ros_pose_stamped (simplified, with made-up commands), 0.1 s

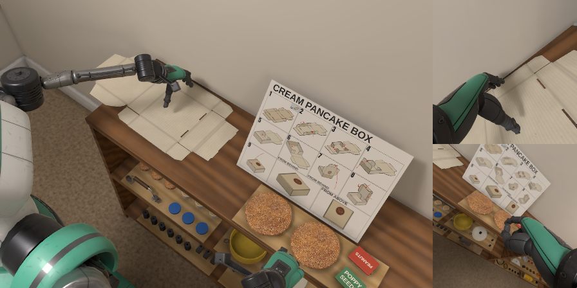R 356 -478 919, 0 0 -100, 100 0 0, 0, tips 33 78 94, 29 110 121, 5 40 64, -10 38 59, -22 37 55. L 707 122 823, 0 0 -100, -100 3 0, 96, tips 15 12 123, 21 -106 124, 4 -106 125, -13 -107 122, -28 -104 102. Base. Camera 13 -578 1948, 45 35 -82, 61 -79 0
right_pose: {position: {x: 0.3562, y: -0.4780, z: 0.9187}, orientation: {x: -0.707, y: -0.707, z: 0.000, w: 0.000}}
right_gripper: {position: 0.0000}
right_thumb: {thumb_x: 0.0326, thumb_y: 0.0779, thumb_z: 0.0943}
right_index: {index_x: 0.0285, index_y: 0.1104, index_z: 0.1210}
right_middle: {middle_x: 0.0053, middle_y: 0.0397, middle_z: 0.0643}
right_ring: {ring_x: -0.0099, ring_y: 0.0380, ring_z: 0.0588}
right_little: {little_x: -0.0220, little_y: 0.0370, little_z: 0.0549}
left_pose: {position: {x: 0.7074, y: 0.1221, z: 0.8230}, orientation: {x: -0.696, y: 0.718, z: -0.001, w: 0.000}}
left_gripper: {position: 0.0960}
left_thumb: {thumb_x: 0.0151, thumb_y: 0.0120, thumb_z: 0.1231}
left_index: {index_x: 0.0211, index_y: -0.1057, index_z: 0.1242}
left_middle: {middle_x: 0.0040, middle_y: -0.1062, middle_z: 0.1253}
left_ring: {ring_x: -0.0125, ring_y: -0.1069, ring_z: 0.1216}
left_little: {little_x: -0.0281, little_y: -0.1044, little_z: 0.1022}
base: {forward: 0.0000, left: 0.0000, turn_left: 0.000}

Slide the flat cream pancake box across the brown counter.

right_pose: {position: {x: 0.3560, y: -0.4783, z: 0.9187}, orientation: {x: -0.707, y: -0.707, z: 0.000, w: 0.000}}
right_thumb: {thumb_x: 0.0326, thumb_y: 0.0778, thumb_z: 0.0942}
right_index: {index_x: 0.0285, index_y: 0.1102, index_z: 0.1211}
right_middle: {middle_x: 0.0054, middle_y: 0.0398, middle_z: 0.0642}
right_ring: {ring_x: -0.0099, ring_y: 0.0381, ring_z: 0.0588}
right_little: {little_x: -0.0214, little_y: 0.0370, little_z: 0.0554}
left_pose: {position: {x: 0.7079, y: 0.1219, z: 0.8194}, orientation: {x: -0.696, y: 0.718, z: -0.004, w: 0.002}}
base: {forward: -0.0001, left: -0.0001, turn_left: 0.000}
